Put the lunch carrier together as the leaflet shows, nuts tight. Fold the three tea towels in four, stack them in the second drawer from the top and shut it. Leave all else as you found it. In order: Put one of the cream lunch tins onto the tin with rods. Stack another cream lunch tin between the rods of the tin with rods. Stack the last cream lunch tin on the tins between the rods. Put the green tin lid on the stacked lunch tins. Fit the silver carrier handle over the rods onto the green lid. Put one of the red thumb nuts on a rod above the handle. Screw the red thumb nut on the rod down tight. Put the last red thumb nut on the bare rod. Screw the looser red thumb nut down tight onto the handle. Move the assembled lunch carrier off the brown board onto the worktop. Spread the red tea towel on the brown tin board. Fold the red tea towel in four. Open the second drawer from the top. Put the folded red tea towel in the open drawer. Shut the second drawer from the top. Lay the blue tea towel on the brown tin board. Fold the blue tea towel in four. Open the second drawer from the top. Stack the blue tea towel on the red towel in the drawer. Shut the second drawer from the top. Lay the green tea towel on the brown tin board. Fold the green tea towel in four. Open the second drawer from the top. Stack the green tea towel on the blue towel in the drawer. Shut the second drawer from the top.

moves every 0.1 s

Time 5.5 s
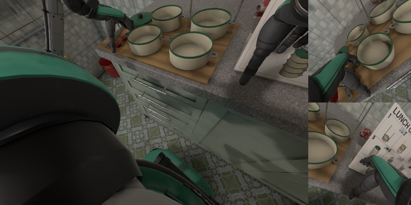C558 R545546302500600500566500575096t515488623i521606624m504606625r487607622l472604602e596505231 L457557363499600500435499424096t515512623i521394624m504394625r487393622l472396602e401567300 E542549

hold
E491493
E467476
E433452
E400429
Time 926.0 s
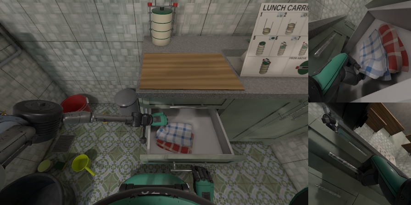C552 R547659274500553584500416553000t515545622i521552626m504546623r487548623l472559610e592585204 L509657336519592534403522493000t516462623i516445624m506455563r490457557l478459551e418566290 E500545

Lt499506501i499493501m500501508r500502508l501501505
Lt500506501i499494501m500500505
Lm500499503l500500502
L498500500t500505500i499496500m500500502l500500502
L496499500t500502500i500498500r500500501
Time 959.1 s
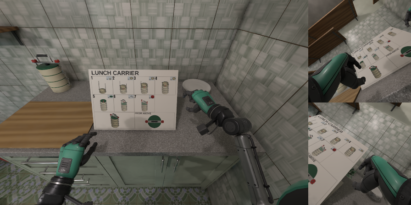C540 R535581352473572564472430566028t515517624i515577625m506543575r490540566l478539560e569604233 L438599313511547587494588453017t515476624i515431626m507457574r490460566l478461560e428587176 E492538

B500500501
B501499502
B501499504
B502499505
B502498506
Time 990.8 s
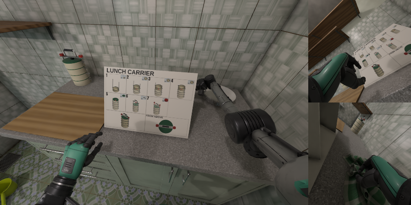C541 R537612402470594517418466546000t516540621i517555623m507544564r490541557l479541552e566564304 L445597311519547586490588454017t515476624i515431626m507457574r490460566l478461560e423585176 E492538

Rr499501499l500501499
R500502500i502489496m500501499
Rt501511496i502488496r500501499
hold
Rt501512496
Ri502488495
Ri502487495
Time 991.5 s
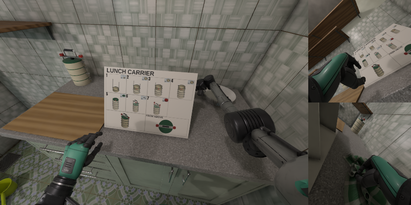C541 R536612402470594517418466546000t516541623i516555624m507545563r490543556l478542551e566564304 L445597311519547586490588454017t515476624i515431626m507457574r490460566l478461560e423585176 E492538

Rt501513495
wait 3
R501497500
R502493500500501500500
R503486500
R505478500500501500500
R507472501500502500500
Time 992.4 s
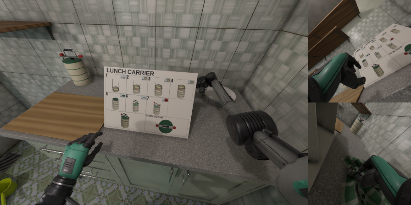C541 R538607402471594517418466547000t516540623i516555624m507545563r490543556l478542551e568566303 L445597310519547586490588454017t515476624i515431626m507457574r490460566l478461560e423585176 E492538

R508470501
R509469499501503502500
R511468499502504503500
R511470498503504503500
R511470498503504504500
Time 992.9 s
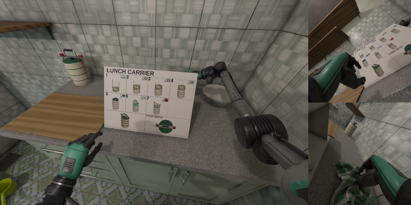C541 R542592402469593520422463550000t516540623i516555624m507545563r490543556l478542551e574567300 L445597310519547586490588454017t515476624i515431626m507457574r490460566l478461560e423585176 E492538

R511470497503504504500
R512470497503504504500
R512470497503504504500
R512470498502504504500
R511470498503504504500
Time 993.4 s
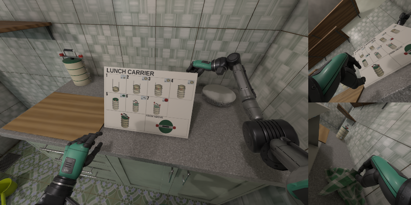C541 R549574401464589529430454554000t516540623i516555624m507545563r490543556l478542551e579568298 L445597310519547586490588454017t515476624i515431626m507457574r490460566l478461560e423585176 E492538

R511470498503504504500
R511470497503504504500
R511469497503503504500
R511470497503503503500
R511470496503504503500
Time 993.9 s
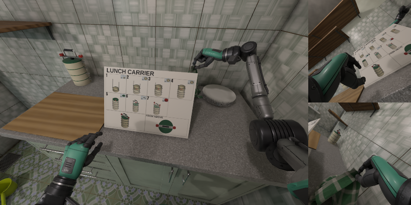C541 R555557400460584536437446556000t516540623i516555624m507545563r490543556l478542551e583566297 L445597310519547586490588454017t515476624i515431626m507457574r490460566l478461560e423585176 E492538

R510470495503505504500
R510470495503505504500e509496497
R510470495504505504500
R510470495504505504500
R509470494505506504500
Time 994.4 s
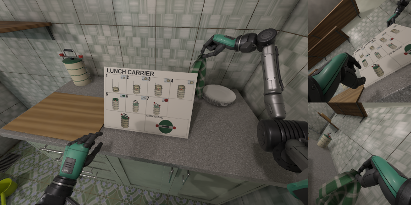C541 R560543398459579545445439557000t516541623i516555624m507545563r490543556l478542551e587565295 L445597311519547586490588454017t515476624i515431626m507457574r490460566l478461560e423585176 E492538

R509469494505506503500
R508470493505506503500
R508469493505506504500
R509470493505506504500
R509470493505505503500
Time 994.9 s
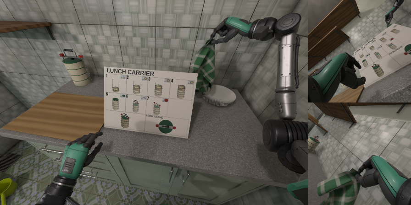C541 R565524394459571557457430557000t516541623i516555624m507545563r490543556l478542551e589564294 L445597311519547586490588454017t515476624i515431626m507457574r490460566l478461560e423585176 E492538

R508470493505506503500
R507470493505506504500
R508471493505506504500
R508471493505506504500
R508473494504505503500
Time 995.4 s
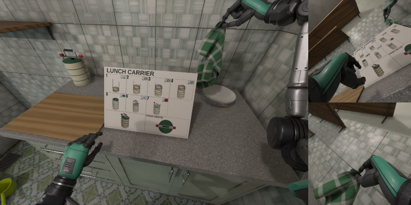C541 R569510391461564567467423554000t516541623i516555624m507545563r490543556l478542551e591562294 L445597311519547586490588454017t515476624i515431626m507457574r490460566l478461560e423585176 E492538

R506476495503504503500
R504483496503503502500
R502490498502502501500
R501496499
hold
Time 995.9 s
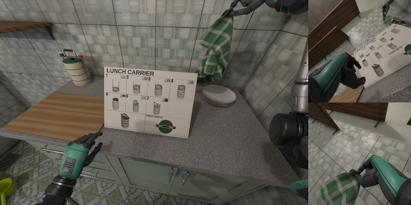C541 R572500389463559572473419552000t516541623i516555624m507545563r490543556l478542551e592559295 L445597311519547586490588454017t515476624i515431626m507457574r490460566l478461560e423585176 E492538

R500500500
hold
hold
hold
hold
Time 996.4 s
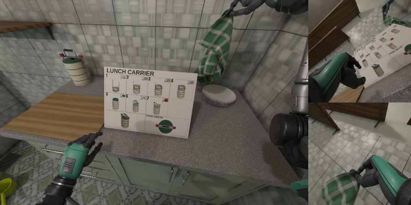C541 R572500389463559572473419552000t516541623i516555624m507545563r490543556l478542551e592559295 L445597311519547586490588454017t515476624i515431626m507457574r490460566l478461560e423585176 E492538

hold
hold
hold
hold
hold
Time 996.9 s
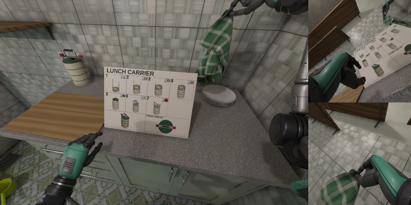C541 R572500389463559572473419552000t516541623i516555624m507545563r490543556l478542551e592559295 L445597311519547586490588454017t515476624i515431626m507457574r490460566l478461560e423585176 E492538

hold
hold
hold
hold
hold
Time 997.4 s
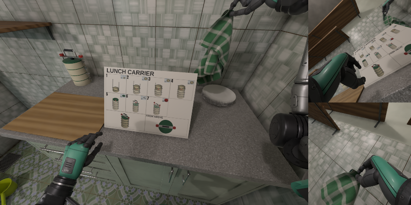C541 R572500389463559572473419552000t516541623i516555624m507545563r490543556l478542551e592559295 L445597311519547586490588454017t515476624i515431626m507457574r490460566l478461560e423585176 E492538

hold
hold
hold
hold
hold
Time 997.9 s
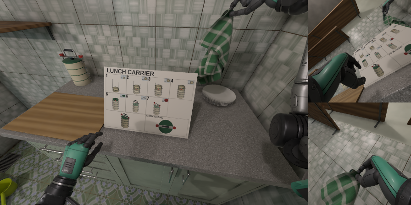C541 R572500389463559572473419552000t516541623i516555624m507545563r490543556l478542551e592559295 L445597311519547586490588454017t515476624i515431626m507457574r490460566l478461560e423585176 E492538

hold
hold
hold
hold
hold
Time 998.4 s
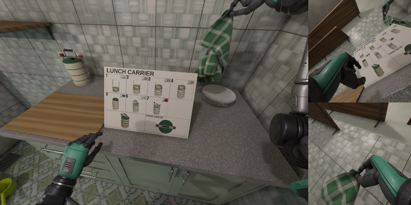C541 R572500389463559572473419552000t516541623i516555624m507545563r490543556l478542551e592559295 L445597311519547586490588454017t515476624i515431626m507457574r490460566l478461560e423585176 E492538

hold
hold
hold
hold
hold
R501499497500501500500
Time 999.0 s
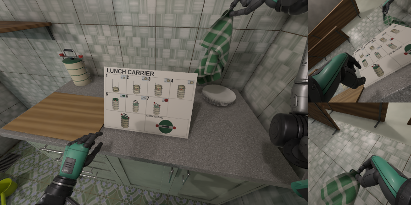C541 R572500389463559572473419552000t516541623i516555624m507545563r490543556l478542551e592559295 L445597311519547586490588454017t515476624i515431626m507457574r490460566l478461560e423585176 E492538

R503498493
R506496487501502500500
R508495482501504500500
R510494477501505501500
R511494474501505501500
